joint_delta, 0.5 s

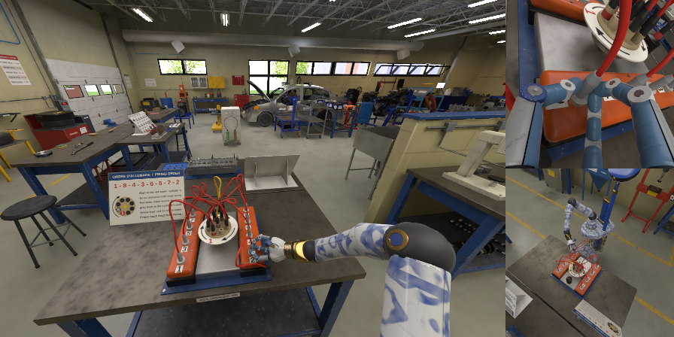R joints 21 46 36 116 81 40 -61, 500 289 119, 14 91 -40, 99 -15 0, 9, tips 0 -18 146, 9 8 142, -1 8 140. Torso joints 558. Base. Camera 27 172 752, 86 22 -46, 25 -97 0

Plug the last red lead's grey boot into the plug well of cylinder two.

R499497502506507491492504t500497500i501501500m498501500 B500500500
